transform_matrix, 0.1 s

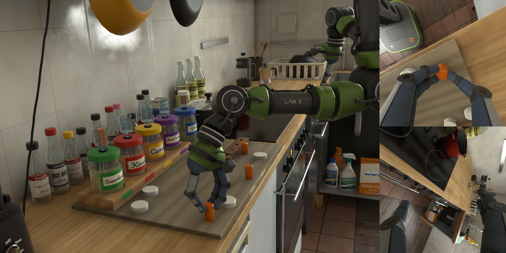R 351 -423 230, 61 -44 -65, 53 -38 76, 126, tips 0 -75 146, 12 74 147, -12 74 147. L 314 467 49, 0 0 -100, 37 93 0, 15, tips 0 18 146, 12 -15 147, -12 -14 147. Base. Camera -113 1100 460, 57 -77 -28, -81 -58 -6
right matrix: 0.586 0.529 0.614 0.351 0.811 -0.381 -0.445 -0.423 -0.001 0.759 -0.652 0.230; gripper: 0.126; thumb: 0.000 -0.075 0.146; index: 0.012 0.074 0.147; middle: -0.012 0.074 0.147
left matrix: -0.929 0.370 0.002 0.314 0.370 0.929 -0.002 0.467 -0.002 -0.001 -1.000 0.049; gripper: 0.015; thumb: 0.000 0.018 0.146; index: 0.012 -0.015 0.147; middle: -0.012 -0.014 0.147
base: 0.000 0.000 0.000

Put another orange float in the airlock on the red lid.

right matrix: 0.586 0.529 0.614 0.351 0.811 -0.380 -0.445 -0.423 -0.002 0.759 -0.651 0.230
left matrix: -0.929 0.369 0.002 0.314 0.369 0.929 -0.002 0.467 -0.003 -0.001 -1.000 0.049; gripper: 0.000; thumb: 0.000 0.013 0.145; index: 0.012 -0.012 0.146; middle: -0.012 -0.012 0.146
